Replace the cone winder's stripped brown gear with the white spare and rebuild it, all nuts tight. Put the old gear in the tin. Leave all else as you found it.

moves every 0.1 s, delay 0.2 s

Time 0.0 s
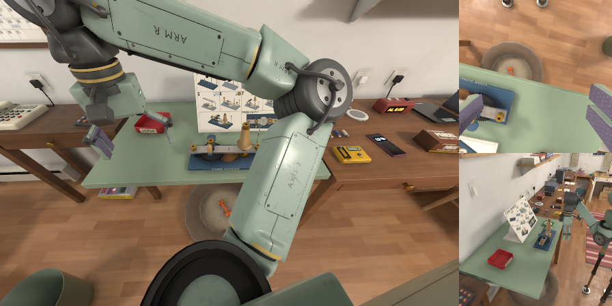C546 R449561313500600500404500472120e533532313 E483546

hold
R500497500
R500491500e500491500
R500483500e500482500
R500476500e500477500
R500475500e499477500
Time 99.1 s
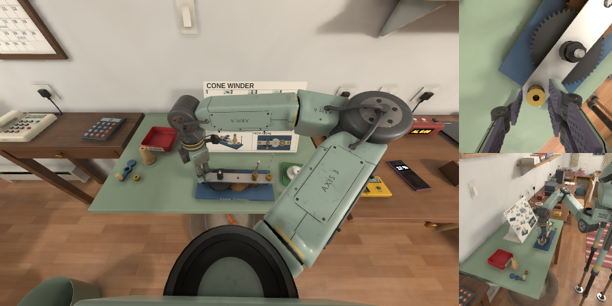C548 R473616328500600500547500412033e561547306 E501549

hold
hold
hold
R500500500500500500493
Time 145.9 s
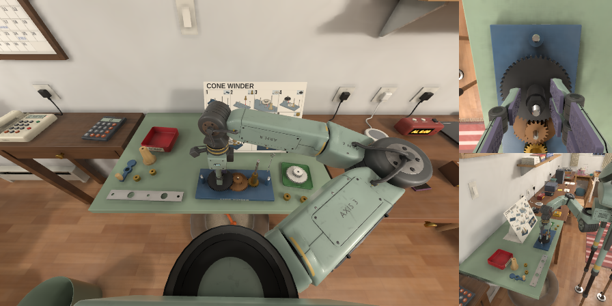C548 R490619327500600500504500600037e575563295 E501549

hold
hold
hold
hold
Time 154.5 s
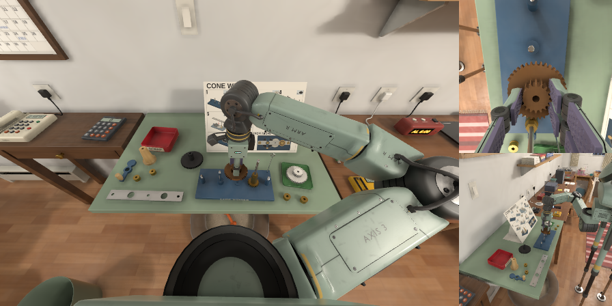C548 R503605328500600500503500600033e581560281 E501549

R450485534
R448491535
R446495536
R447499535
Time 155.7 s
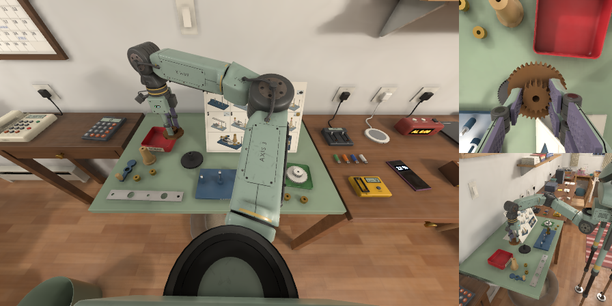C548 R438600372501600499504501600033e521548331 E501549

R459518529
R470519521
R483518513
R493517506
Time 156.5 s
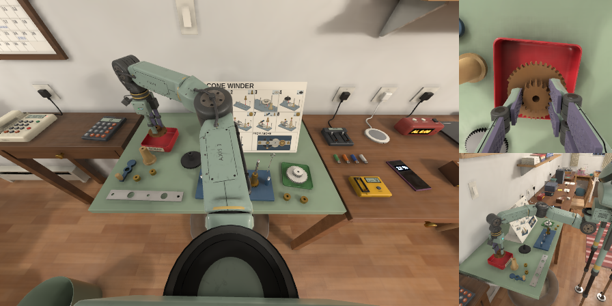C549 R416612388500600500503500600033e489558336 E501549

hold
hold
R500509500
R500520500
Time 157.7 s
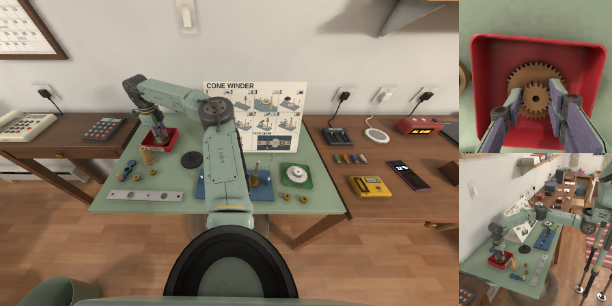C548 R416627388500600500503500600033e491565337 E501549

R500500500500501500517
hold
hold
hold
hold
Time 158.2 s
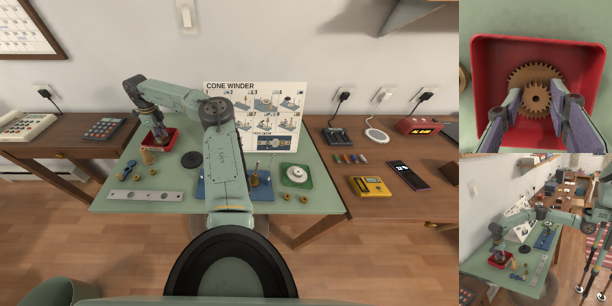C548 R416627388500600500504500600041e491565337 E501549

hold
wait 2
R500488500
R501475500
R504467499
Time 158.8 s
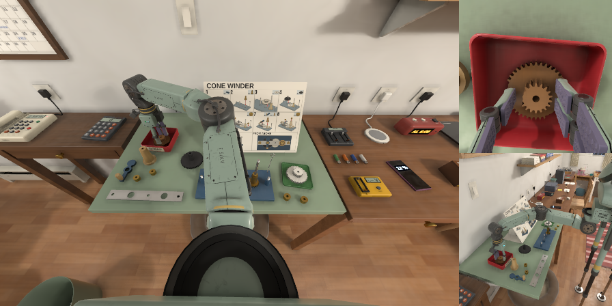C548 R416627388500600500504500600050e491565337 E501549

R511466496
R524465492
R537463488
R547467485
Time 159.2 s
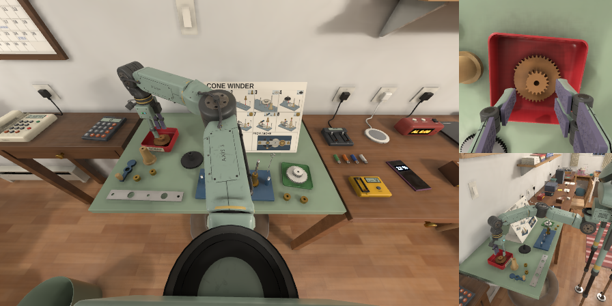C548 R418615387500600500504500600050e493559337 E501549

R554471483
R557476481
R559478480
R559482480
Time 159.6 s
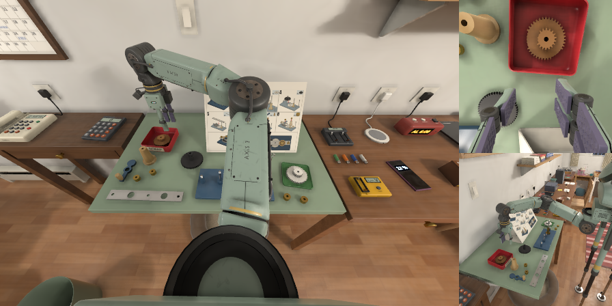C548 R437600381500600501504499600050e513550333 E501549

R560484481
R561487481e551499473
R560489480
R560491480
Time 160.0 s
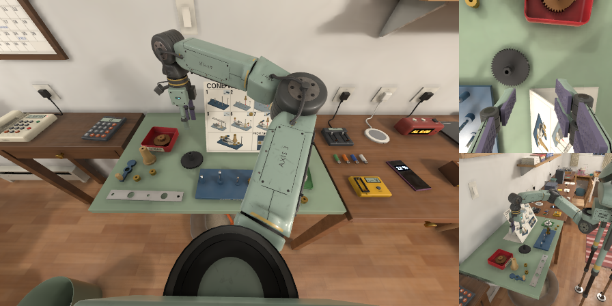C548 R462592372500600501504499600050e537545323 E501549

R561492480
R561494480
R562497480
R562499480
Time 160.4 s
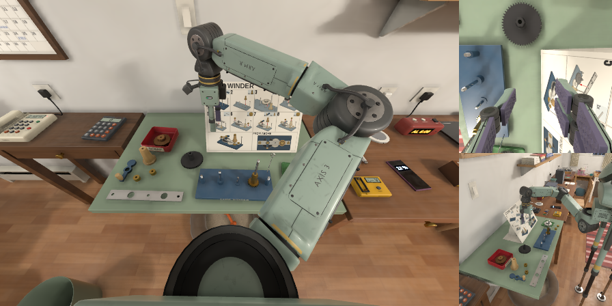C548 R488587363500600501504499600050e558546309 E501549

R561500480
R562503480e527499450
R561506480e523497448
R561510480e520506453
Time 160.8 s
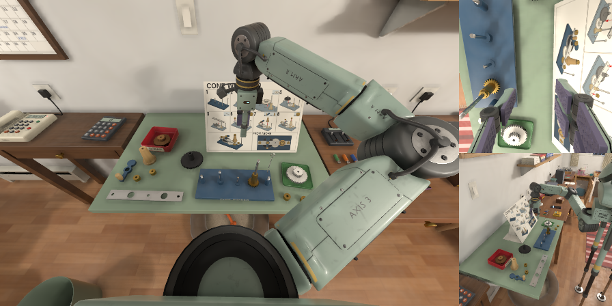C548 R514586354500600501504499600050e574550290 E501549

R559513481e515502453
R558518482e512503454
R556523481e511512459
R551532483
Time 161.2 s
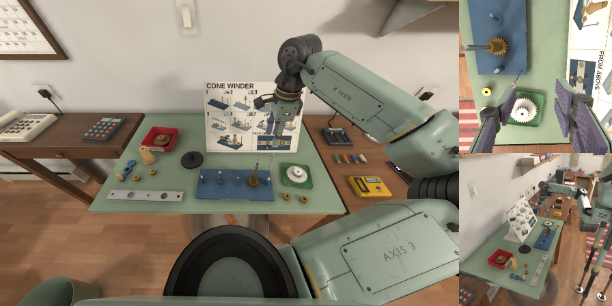C549 R540591346500600500504500600050e582550268 E501549

R544539486
R531542490
R520544493
R509537497
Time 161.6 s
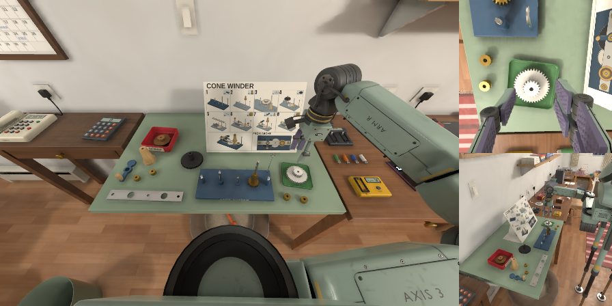C548 R562604338499600500504500600050e587558252 E501549

R503527499
R501513500
R500504500
hold
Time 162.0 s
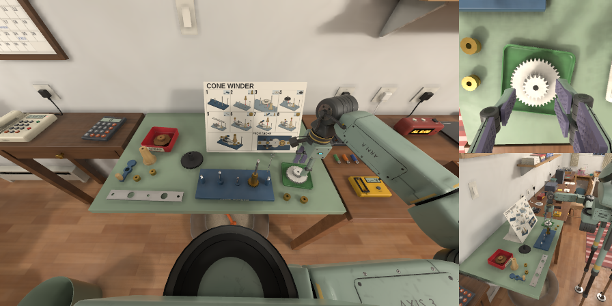C548 R568620336500600500504500600050e588567249 E501549

hold
R499507500
R499514500
R499516500
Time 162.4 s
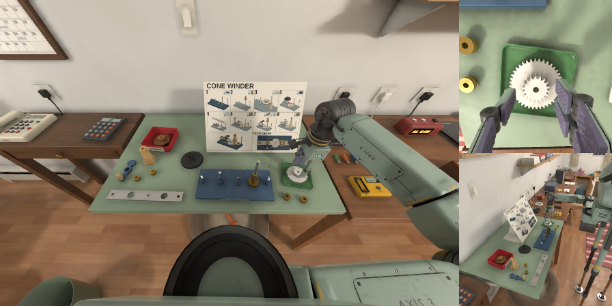C548 R568621336500600500504500600050e588567248 E501549

R500512500
R500506500
R500502500
hold
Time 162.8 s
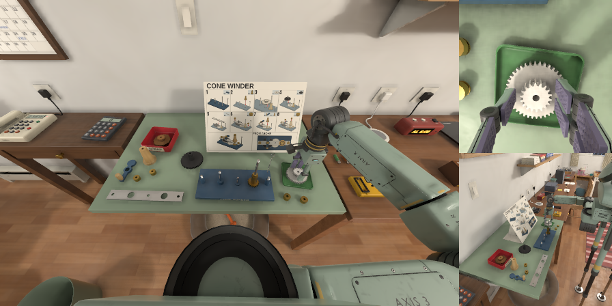C548 R568627336500600500504500600050e589570248 E501549

R500500500500499500474
hold
hold
hold
hold
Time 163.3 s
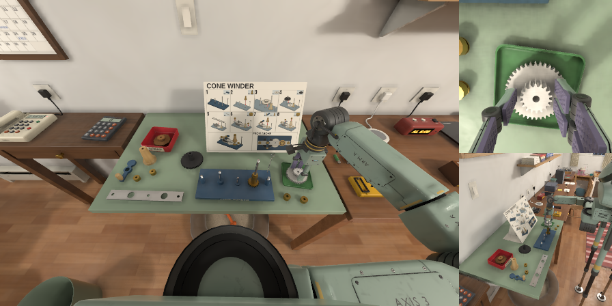C548 R568627336500600500503500600044e589570248 E501549

hold
hold
hold
hold
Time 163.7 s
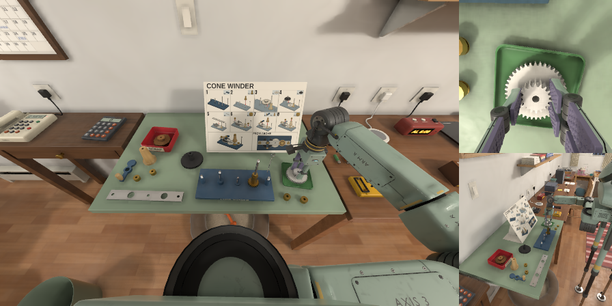C548 R568627336500600500503500600034e589570248 E501549

hold
R498492502
R494483506
R484478516500501500500
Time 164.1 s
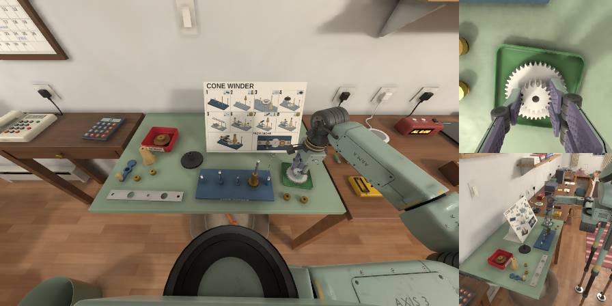C548 R568627336500600500503500600033e589570248 E501549

R473477526
R462479533
R453480534
R448482528
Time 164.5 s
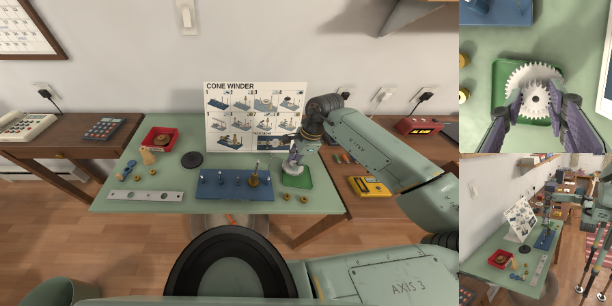C548 R561619343500600500504500600033e588565257 E501549

R445485519500501500500
R448488505
R450490492
R454492476
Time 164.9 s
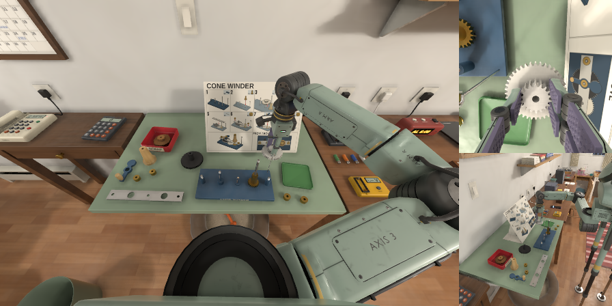C548 R540611355501600499505501600033e582559276 E501549

R456494463500501501500
R460497453
R467500450
R477503457
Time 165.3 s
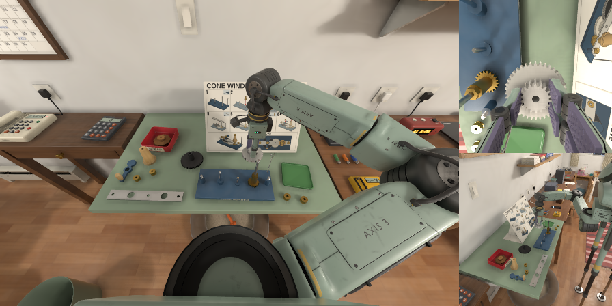C548 R519607346501600500506500600033e580555280 E501549

R484506466
R492509480
R497510491
R499507498
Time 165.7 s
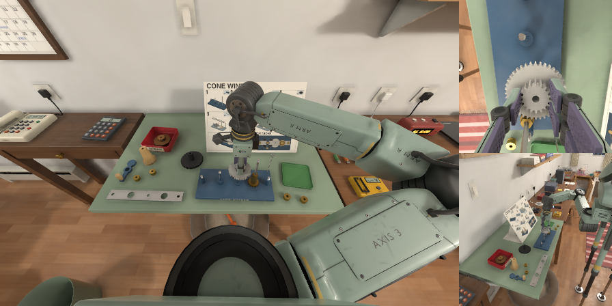C548 R508608328501600500506500600033e581553276 E501549

hold
hold
hold
R501501500
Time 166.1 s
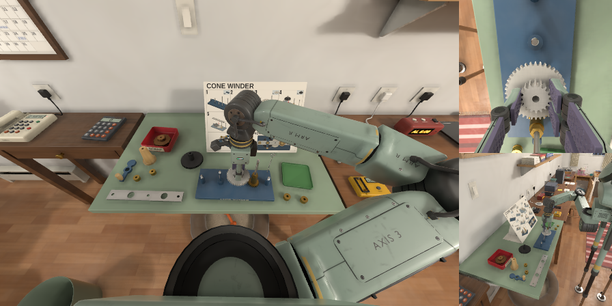C548 R507611326500600500506500600033e581554276 E501549

R501503500500499500500
R500505500
R500505501
R500505500
R500505500
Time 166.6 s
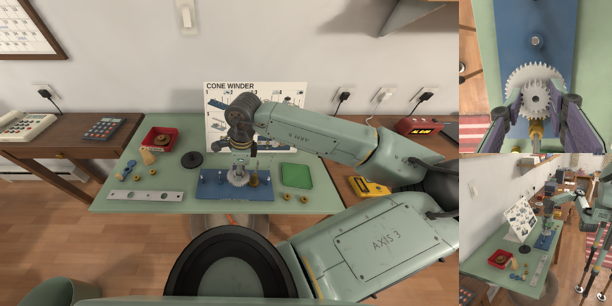C548 R507613326500600500505500600033e582555275 E501549

R500505500
R500505500
R500505500
R500505500
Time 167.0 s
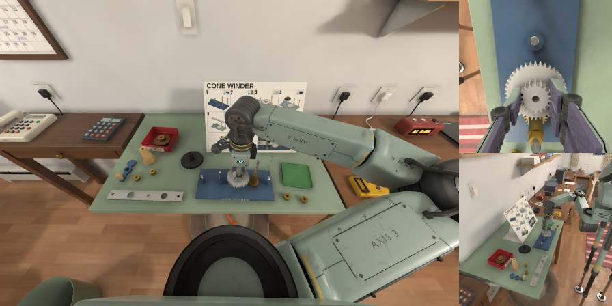C548 R507615326500600499505501600033e582556276 E501549

R500505500
R500506500
R500506500
R500505500
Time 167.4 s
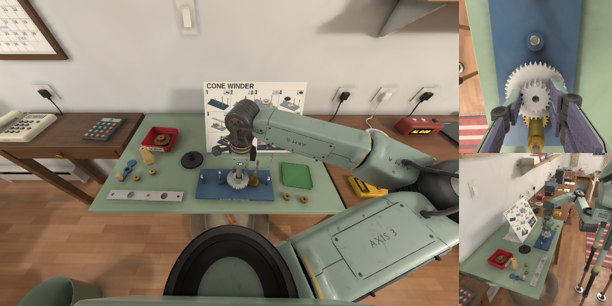C548 R507618326500600499505501600033e582557276 E501549

R500504500
R500505500
R500505500
R500505500
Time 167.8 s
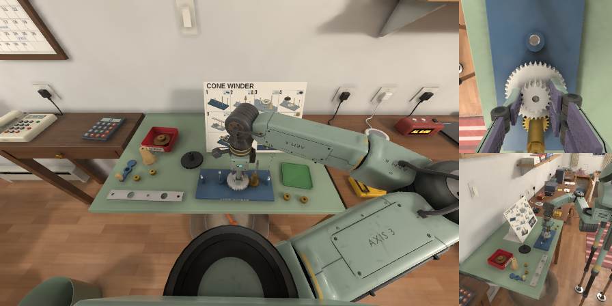C548 R507620326500600500505500600033e582558276 E501549

R500505500
R500505500
R500504500
hold
